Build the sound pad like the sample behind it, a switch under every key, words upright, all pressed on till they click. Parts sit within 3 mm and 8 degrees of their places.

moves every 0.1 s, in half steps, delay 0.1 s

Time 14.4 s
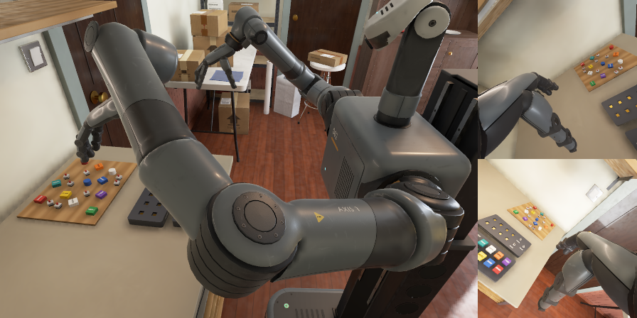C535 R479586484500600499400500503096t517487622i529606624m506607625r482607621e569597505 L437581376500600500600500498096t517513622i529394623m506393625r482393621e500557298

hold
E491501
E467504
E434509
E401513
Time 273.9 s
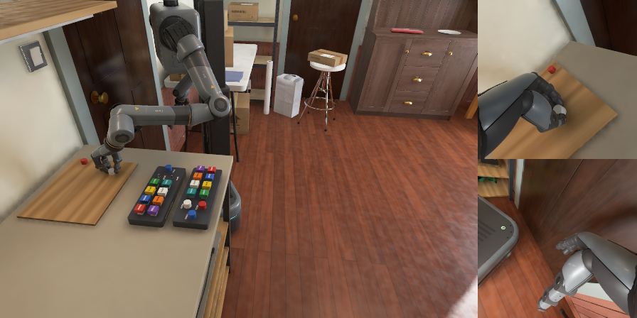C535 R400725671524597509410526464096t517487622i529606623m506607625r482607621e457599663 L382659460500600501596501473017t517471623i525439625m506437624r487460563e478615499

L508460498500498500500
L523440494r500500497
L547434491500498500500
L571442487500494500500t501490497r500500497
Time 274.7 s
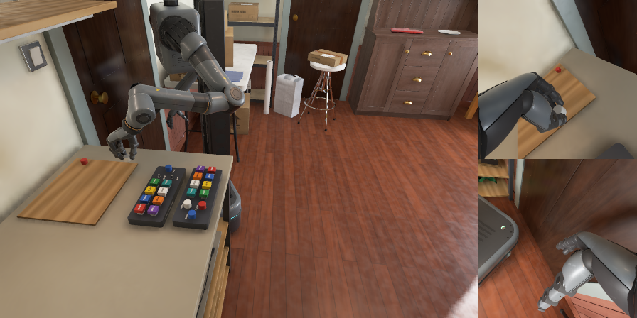C535 R400725671524597509410526464096t517487622i529606623m506607625r482607621e457599663 L407640455500600500598500480016t517471623i525439625m506437625r487459557e494607506

L600496478500492500500
L602502478500492498500r500499499e529488544
L598510479501494498500
L590518481502494500500
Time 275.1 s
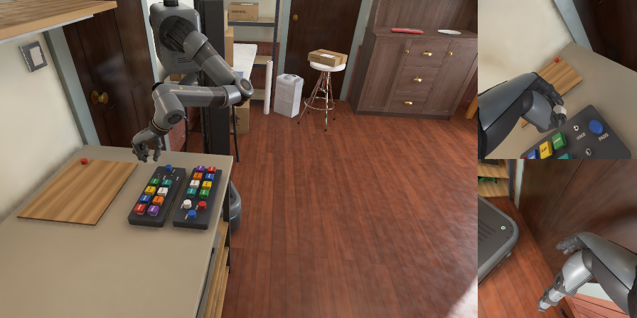C535 R400725671524597509410526464096t517487622i529606623m506607625r482607621e458599663 L429640450499600500599501485016t517470623i525439625m506437625r486458556e500604516

L574526484500494500500
L553534489
L531534493500498498500
L511528495
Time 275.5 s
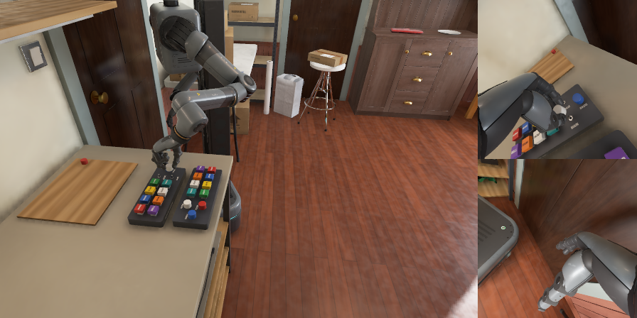C535 R400725671524597509410526464096t517487622i529606623m506607625r482607621e458599663 L441647448499600500599501488016t517470623i525439625m506437625r486458556e502603521

L501518498
L498508500
hold
hold
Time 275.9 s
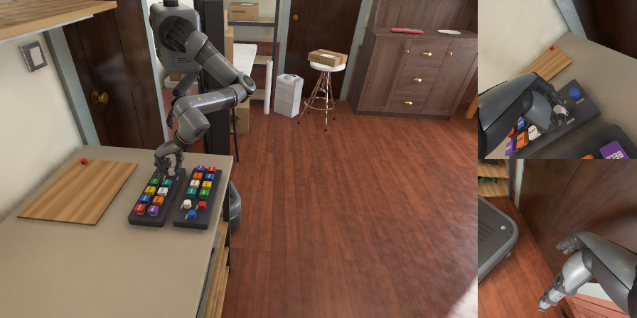C535 R400725671524597509410526464096t517487622i529606623m506607625r482607621e458599663 L441649448500600500599500488016t517470623i525439625m506437625r486458556e502604521

hold
L499508502
L497516503
L499520502
L499518502
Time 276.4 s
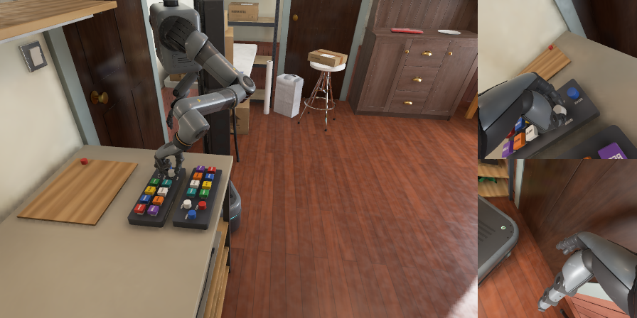C535 R400725671524597509410526464096t517487622i529606623m506607625r482607621e458599663 L441652448500600500599500488016t517470623i525439625m506437625r486458556e501604521

L499514502
L500512500
hold
hold
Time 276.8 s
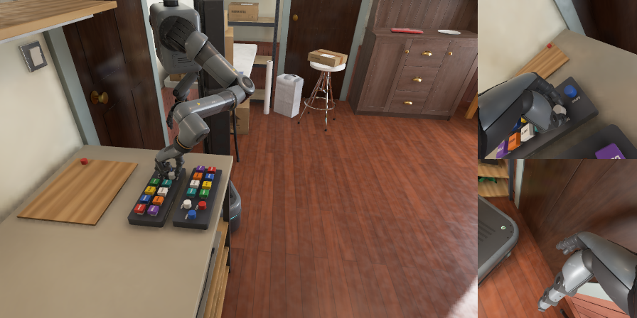C535 R400725671524597509410526464096t517487622i529606623m506607625r482607621e458599663 L441654448500600500599500488016t517470623i525439624m506437625r486458556e501605522

L500502500t502483495i499509498m500509496r500500501
L500504500t504467486i499517494m500517492r500500502
L502508500t508453472i498526488m500525486
L504514499t508451470i498526487r500500501
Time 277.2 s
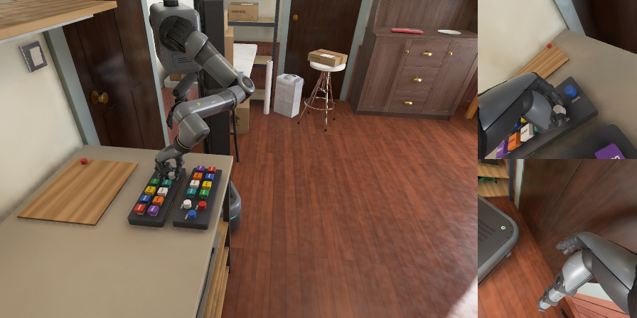C535 R400725671524597509410526464096t517487622i529606623m506607625r482607621e458599663 L441655448500600500599500488014t516469623i525440625m506438624r487458558e501605522

L504522499i498527487m500526485r500500499
L504530501t508453471
L506530499
hold
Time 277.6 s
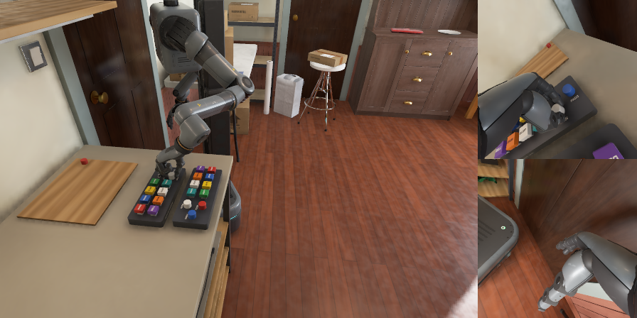C535 R400725672524597509410526464096t517487622i529606623m506607625r482607621e457599663 L441656448499600499599501488012t515468622i525442624m506437624r486458557e500605522

L503516497
L501506498
L500504498
L500502498
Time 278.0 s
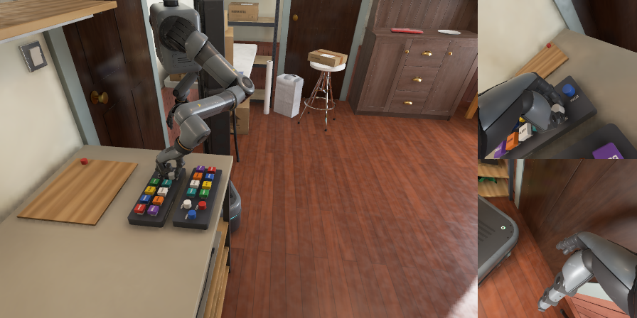C535 R400725671524597509410526464096t517487622i529606623m506607625r482607621e458599663 L441656448499600500599501488012t515468622i525441624m506437624r486458557e501605522

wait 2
L500502498t504473489i499514494m500514494
L498496499t500499500i500500501m500501500
L498484499t500501500i500499500m500499500
L491468498t500501500i500499500m500498500
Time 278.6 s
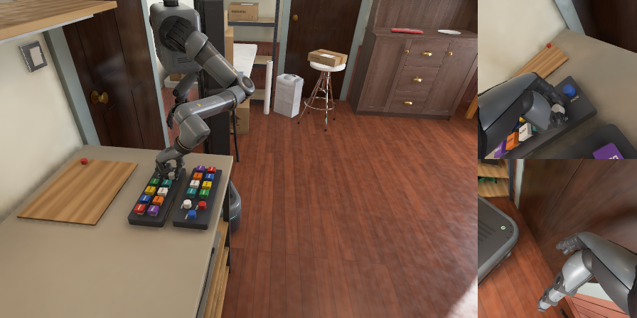C535 R400725671524597509410526464096t517487622i529606623m506607625r482607621e458599663 L441655448500600500599500488015t515470623i525440625m506436625r486458557e501605522

L465452498500502500500t500500499i500499499m500498499
L434448499t500501499i500498499m500497500
L410458501500504500500t501507500i501490500m500492500r500501504
L396472504500504500500t501508501i501490500r500502506
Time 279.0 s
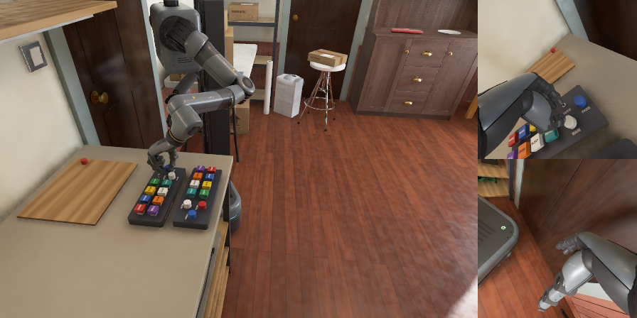C535 R400725671524597509410526464096t517487622i529606623m506607625r482607621e458599663 L431646448500600500599500487019t515471622i525438624m506434624r486458557e499605515

L391482509500504500500m500496500r500502507
L390486514500506500500t501503501r500501506
L392490520
L393492524500504502500r500500503
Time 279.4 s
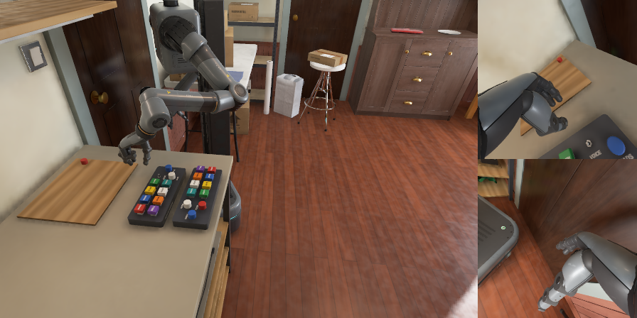C535 R400725671524597509410526464096t517487622i529606623m506607625r482607621e458599663 L407642450501600500599499483034t516478623i526429624m506428624r487460565e491608503

L394496529499504502500e446522462
L395500533499504502500e440522465
L396502537500506502500e438518465
L397504541e437516468
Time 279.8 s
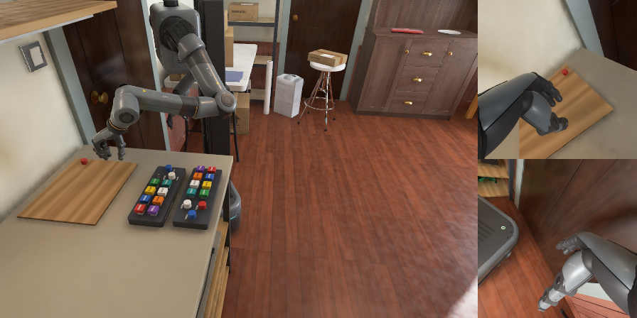C535 R400725671524597509410526464096t517487622i529606623m506607625r482607621e458599663 L384641457500600500598500480034t516479624i526429624m506428624r487460567e478612494

L400506545500504500500e434516475
L402510548498506500500e431518479
L407518551499506502500
L416526551500504502500
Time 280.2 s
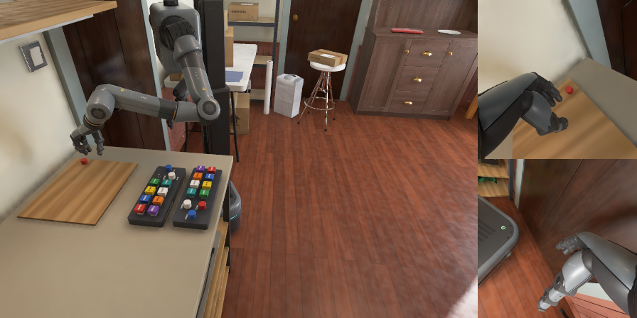C535 R400725671524597509410526464096t517487622i529606623m506607625r482607621e458599663 L362643467501600500597499476034t516479624i526429624m506428624r487460567e463616489

L434530542500504502500
L452534532500504502500
L474530519
L490524509
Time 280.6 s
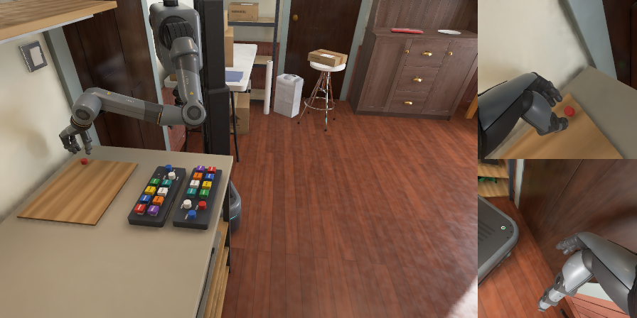C535 R400725671524597509410526464096t517487622i529606623m506607625r482607621e458599663 L349650475500600500596500473034t516479624i526429624m506428624r487460567e455618490

L499514502
hold
L500500500
hold
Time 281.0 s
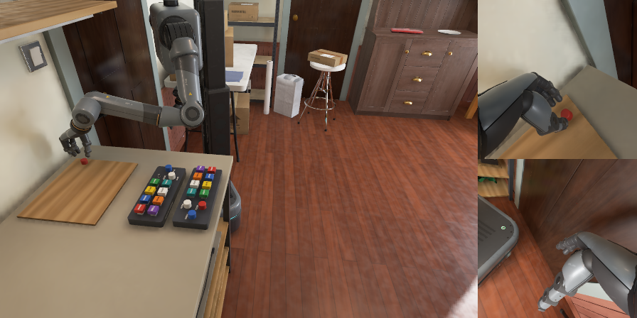C535 R400725671524597509410526464096t517487622i529606623m506607625r482607621e458599663 L348652476500600500596500473034t516479624i526429624m506428624r487460567e455619491

L500502500
L500512500
L500522500
L498528500
L498528500
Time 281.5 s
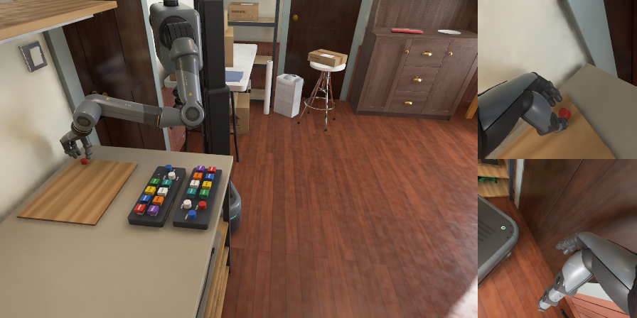C535 R400725671524597509410526464096t517487622i529606623m506607625r482607621e458599663 L348656476500600500596500473034t516479624i526429624m506428624r487460567e455619491

L500522500
L500514500
hold
L500502500
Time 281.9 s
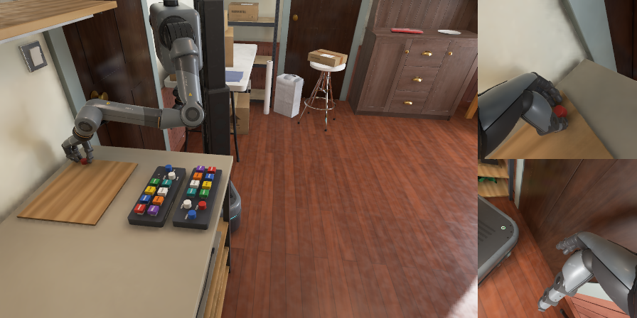C535 R400725671524597509410526464096t517487622i529606623m506607625r482607621e458599663 L348660476500600500596500473034t516479624i526429624m506428624r487460567e455620492

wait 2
Lt500497500i500502500m500502500
Lt500491500i499508500m500508500
Lt500488500i499511500m500511500
Lt501497500i500501500m500501500
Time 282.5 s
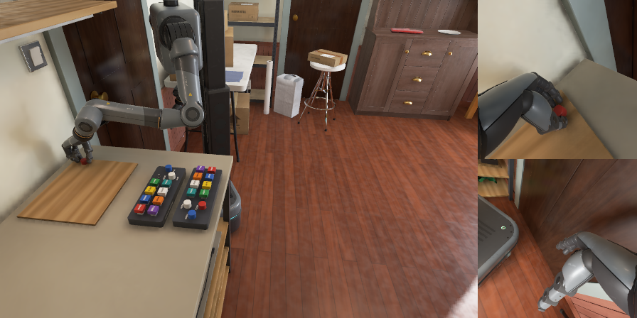C535 R400725671524597509410526464096t517487622i529606623m506607625r482607621e458599663 L348660476500600500596500473021t516472624i525435625m506435625r487460567e455620492

Lt501493498i500502499m500503499r500500498
Lt501489497i500503499m500504498r500500497
L500498500t501488497i500506499m500506498
L500486500i500506498m500506498r500500497
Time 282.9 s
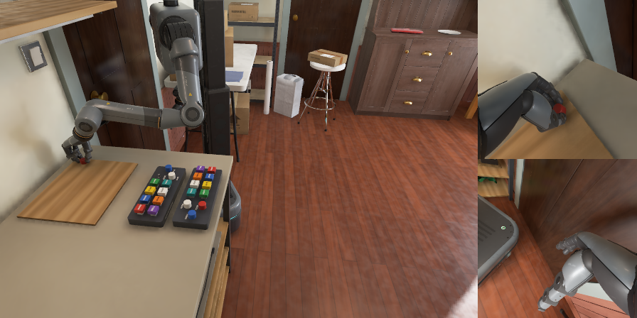C535 R400725671524597509410526464096t517487622i529606623m506607625r482607621e458599663 L348660476500600500596500473017t517468623i525435625m506435624r487460564e455620492

L502470500t501489497i499507498m500507498r500500497
L517452494500504500500
L538440487500506498500r500500497
L563442479500508498500
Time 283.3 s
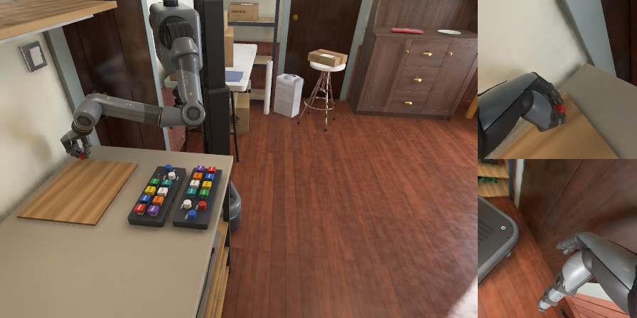C535 R400725671524597509410526464096t517487622i529606623m506607625r482607621e458599663 L352650474500600500596500471016t517469623i525436624m506436624r487460561e458617489

L582452474500510500500e559480498
L593464469500512500500r500499497e567480507
L595474469500512500500e568476510
L597480469500514498500e565476513
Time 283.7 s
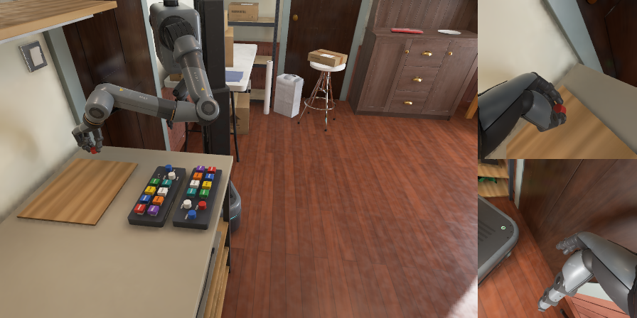C535 R400725671524597509410526464096t517487622i529606623m506607625r482607621e457599663 L371642468499600500593500463016t517469623i525436624m506436624r487459558e472613490

L599486466501514498500
L599492466501514498500r500499499
L599496466500512500500
L599498466500512500500
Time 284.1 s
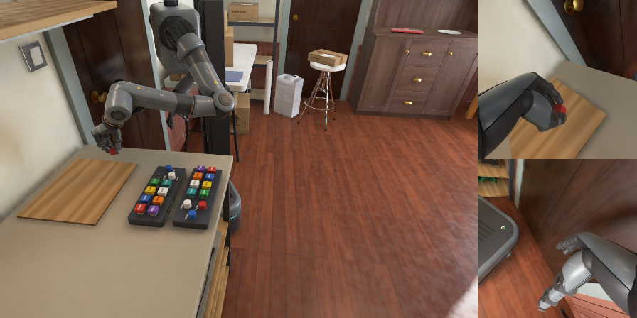C535 R400725671524597509410526464096t517487622i529606623m506607625r482607621e457599663 L392639461499600500589500454016t517469623i525436624m506436624r487458557e485608495

L599502466501512498500
L599508466501514498500
L598512464500514498500
L593516468500512498500
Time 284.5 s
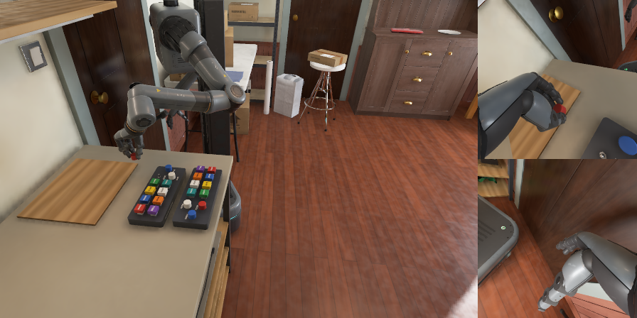C535 R400725671524597509410526464096t517487622i529606623m506607625r482607621e457599663 L414641454499600500584500446016t517469623i525436624m506436624r487458557e493603500

L584522472500510498500
L563530479500508498500
L542534486500506500500
L523530492
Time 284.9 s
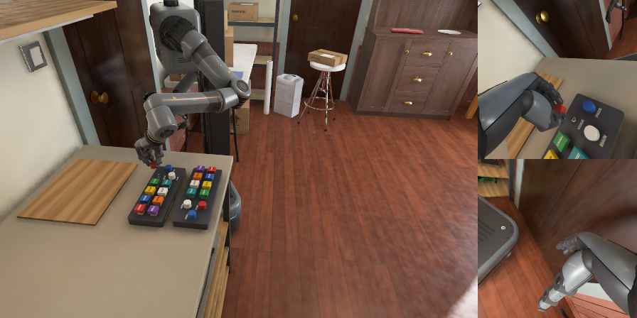C535 R400725671524597509410526464096t517487622i529606623m506607625r482607621e457599663 L428647449499600500580500440016t517469623i525436624m506436624r487458556e497602503

L507522496
L500512500500500498500
L498504500
hold
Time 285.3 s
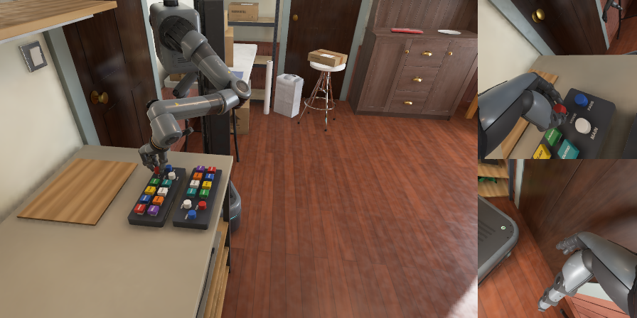C535 R400725671524597509410526464096t517487622i529606623m506607625r482607621e458599663 L429650449500600500580500440016t517469623i525436624m506436624r487458556e497602503

hold
hold
L500508500
L500516500
L500518500
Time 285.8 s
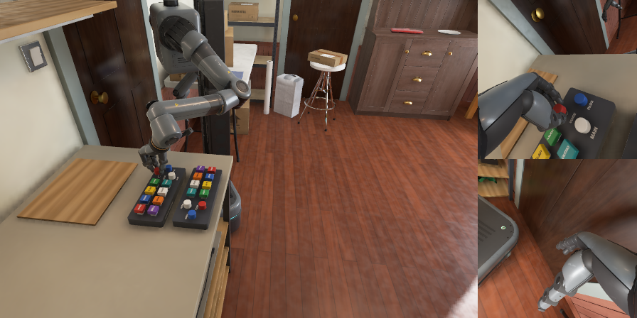C535 R400725671524597509410526464096t517487622i529606623m506607625r482607621e458599663 L429651449500600499580500440016t517469623i525436624m506436624r487458556e496602503

L502518500
L502514501
L500510500
hold
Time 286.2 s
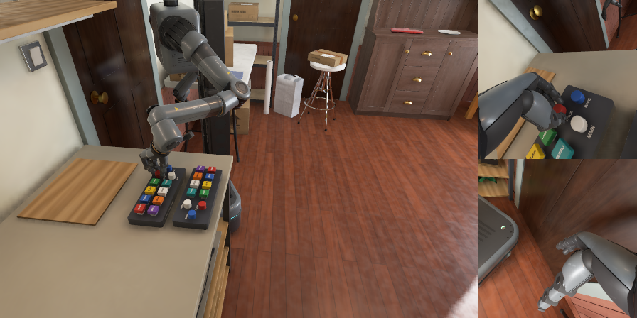C535 R400725671524597509410526464096t517487622i529606623m506607625r482607621e458599663 L429654449500600500580500440016t517469623i525436624m506436624r487458556e496603503

hold
L500502500t502484495i499508498m500509497
L500504500t504468486i499516494m500516492r500500502
L502510500t507454472i498525489m500524486r500500501
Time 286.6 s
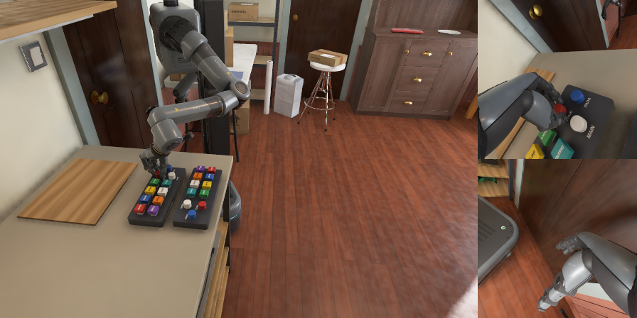C535 R400725671524597509410526464096t517487622i529606623m506607625r482607621e457599663 L429655449500600500580500440015t517468623i525437624m506437624r487458557e496603503

L504516499t508453471i498525489
L504522499t508453471i498525489m500525487r500499499
L506528499t508455472
L506530499t508455471m500525487
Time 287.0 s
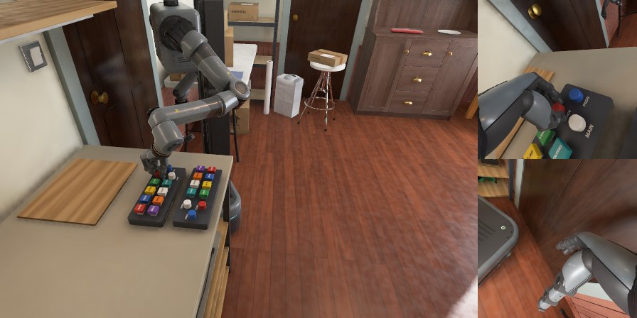C535 R400725672524597509410526464096t517487622i529606623m506607625r482607621e457599663 L430656449499600499580500440012t516466622i525438624m506436624r486457557e496603504

L505528497
L503518497
L500506498
L500504500
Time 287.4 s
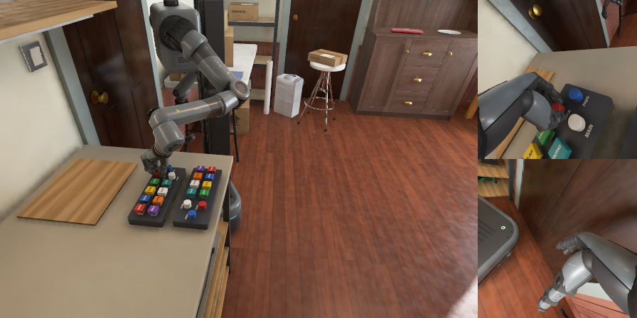C535 R400725671524597509410526464096t517487622i529606623m506607625r482607621e457599663 L430656449499600500580501440012t516465622i525438624m506436624r486457557e496603504

L500504500
hold
hold
L498502500t504474489i499513495m500514494
L498500500t501500500i500501500m500501500
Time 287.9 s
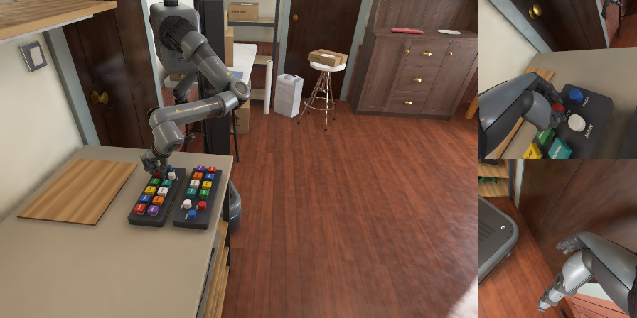C535 R400725671524597509410526464096t517487622i529606623m506607625r482607621e458599663 L430656449499600500580500440012t516465622i525438624m506436624r486457557e496603504

Lt500501500i500499500m500499500
Lt500501500i500498500m500498500
Lt500500499i500498500m500498500
Lt500501499i500497500m500497500
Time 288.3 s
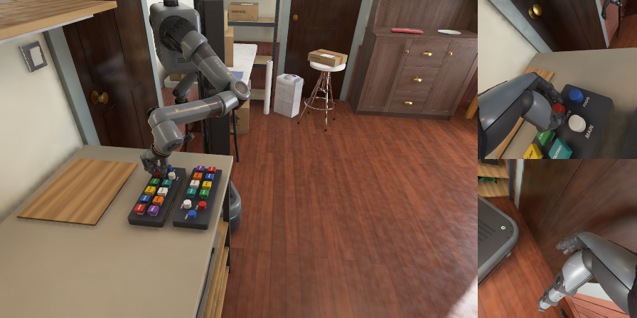C535 R400725671524597509410526464096t517487622i529606623m506607625r482607621e458599663 L430656449500600500580500440018t516469623i525435624m506434624r486457557e496603504

Lt500508500i501492500m500493500r500501504
L498498500t500509501i501491500m500493500r500501505
L498488500i501495500m500497500r500501505
L500478500t501503501i500500501m500501501r500501505
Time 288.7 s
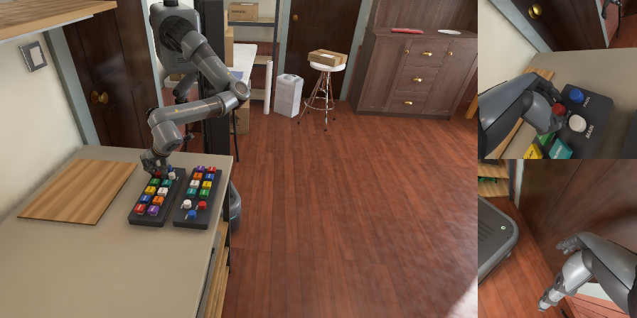C535 R400725671524597509410526464096t517487622i529606623m506607625r482607621e458599663 L429655449500600500580500440034t516477623i526427624m506427624r487458561e496603503

L502480501m500502500r500501504
L500486502t500499500i500502500r500501504
Lt500499500
hold
